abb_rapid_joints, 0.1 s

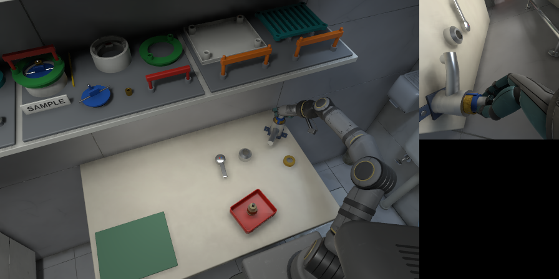R joints 59 51 49 74 13 39 -111, 624 -177 128, 49 -18 -85, 48 87 10, 18, tips 14 21 105, 18 51 106, 4 53 105. Torso joints 507. Base. Camera -10 374 1053, 54 -21 -81, -34 -94 1
MoveAbsJ [58.9,50.8,48.9,73.8,12.8,38.9,-110.9], vmax, fine, tool0;
g_MoveTo 17.9;
Set_thumb [13.9,21.3,104.7];
Set_index [18.4,51.0,105.9];
Set_middle [4.0,52.6,105.3];
Set_torso [506.9];
Set_base [0.0,0.0,0.0];

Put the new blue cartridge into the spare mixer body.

MoveAbsJ [58.8,51.7,48.8,74.3,12.7,38.0,-111.6], vmax, fine, tool0;
g_MoveTo 2.9;
Set_thumb [16.2,33.4,101.7];
Set_index [17.4,40.8,102.5];
Set_middle [4.0,50.2,104.2];
Set_base [0.0,-0.1,0.0];
